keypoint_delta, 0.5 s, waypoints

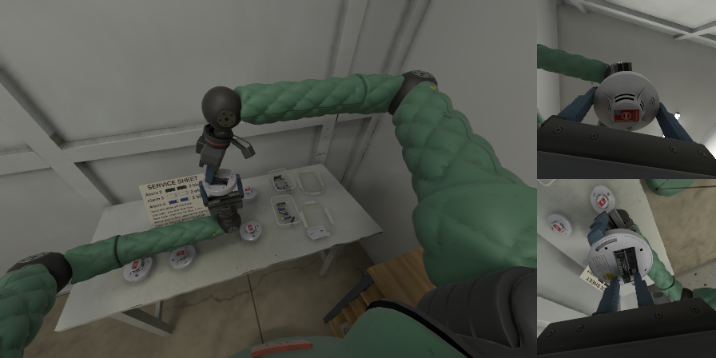R -168 349 397, -34 94 3, -5 1 -100, 25. L -146 380 399, 0 -100 0, -96 0 -29, 99. Base. Head -17 42. Camera 758, 0 68 74, 100 0 0

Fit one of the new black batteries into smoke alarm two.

R493484501520506507519507498 L501499500509501503490501497 B500500500 E501500
